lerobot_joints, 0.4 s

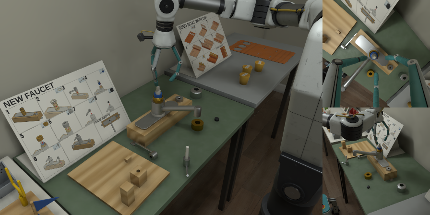R joints 72 43 -67 90 -108 97 -61, 577 -189 228, 9 -2 -100, 23 -97 4, 64, tips 0 -39 199, 33 19 200, -33 19 200. Torso joints 446. Base. Camera -18 521 718, 53 -64 -56, -77 -64 0
{"j1.pos": 72.2, "j2.pos": 43.4, "j3.pos": -67.5, "j4.pos": 89.9, "j5.pos": -108.0, "j6.pos": 96.6, "j7.pos": -61.4, "grip.pos": 37, "thumb_x.pos": 0.0, "thumb_y.pos": -38.7, "thumb_z.pos": 199.4, "index_x.pos": 33.4, "index_y.pos": 19.1, "index_z.pos": 199.7, "middle_x.pos": -33.0, "middle_y.pos": 19.0, "middle_z.pos": 199.6, "t1.pos": 446.4, "forward.pos": 0.0, "left.pos": 0.0, "turn_left.pos": 0.0}

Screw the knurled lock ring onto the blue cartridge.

{"j1.pos": 64.4, "j2.pos": 62.5, "j3.pos": -69.1, "j4.pos": 118.8, "j5.pos": -123.9, "j6.pos": 83.0, "j7.pos": -55.4, "grip.pos": 38, "thumb_x.pos": 0.0, "thumb_y.pos": -40.2, "thumb_z.pos": 199.6, "index_x.pos": 35.2, "index_y.pos": 19.8, "index_z.pos": 199.8, "middle_x.pos": -34.5, "middle_y.pos": 20.3, "middle_z.pos": 199.8, "t1.pos": 446.3, "forward.pos": 0.0, "left.pos": 0.1, "turn_left.pos": 0.0}
